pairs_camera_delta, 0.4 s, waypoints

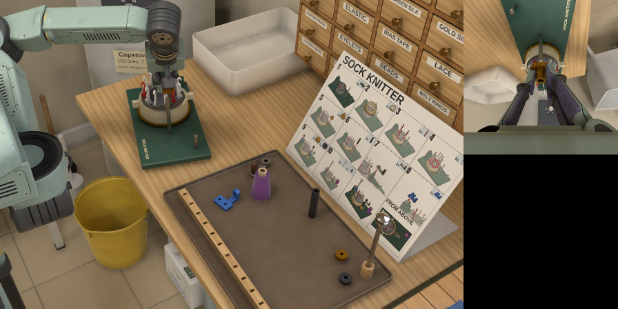R -160 -178 1387, -9 35 93, -99 10 -13, 19. Base. Camera 1016, 2 -73 -68

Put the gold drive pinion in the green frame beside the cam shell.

position x=-2 y=+66 z=+61 grip=-19
